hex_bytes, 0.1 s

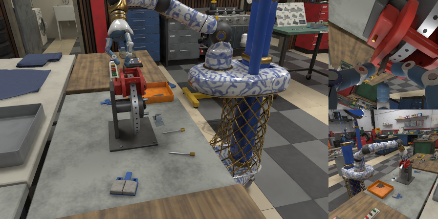R -147 236 845, 13 80 -59, 97 2 23, 26, tips 0 -21 146, 18 10 146, -18 10 146. Base. Camera 1318, 0 46 89, 100 1 0

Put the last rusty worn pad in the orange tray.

8128038477FC8097E2D0D800800800800800800800800800800800800
